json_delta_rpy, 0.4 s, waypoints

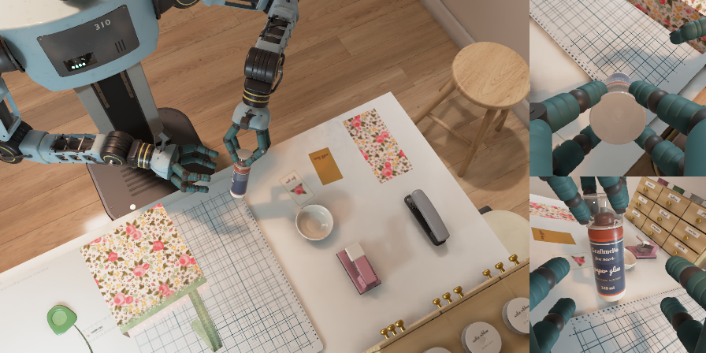R 427 117 135, 63 77 -13, 74 -53 41, 71, tips 19 -44 131, 19 44 131, -19 44 131, -19 -44 131. L 449 205 172, 45 -45 -77, -70 -71 1, 15, tips 19 16 129, 19 -16 130, -19 -16 130, -19 17 130. Camera 925 0 1235, -35 19 -92, 47 89 1

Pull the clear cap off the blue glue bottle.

{"right": {"position": {"x": 1.8, "y": 5.1, "z": -9.7}, "rotation": {"roll": -0.2, "pitch": 0.1, "yaw": 0.0}, "thumb": {"thumb_x": 0.0, "thumb_y": -0.2, "thumb_z": 0.0}, "index": {"index_x": 0.0, "index_y": 0.1, "index_z": 0.5}, "middle": {"middle_x": 0.0, "middle_y": 0.0, "middle_z": 0.5}, "ring": {"ring_x": 0.0, "ring_y": 0.0, "ring_z": 0.5}}, "left": {"position": {"x": 0.2, "y": -13.4, "z": 0.4}, "rotation": {"roll": -0.8, "pitch": -1.1, "yaw": -1.7}, "grip": 0.01, "thumb": {"thumb_x": -1.0, "thumb_y": -20.8, "thumb_z": -9.9}, "index": {"index_x": 0.0, "index_y": 33.5, "index_z": -20.0}, "middle": {"middle_x": 0.0, "middle_y": 35.5, "middle_z": -21.9}, "ring": {"ring_x": 0.0, "ring_y": -35.8, "ring_z": -22.0}}}
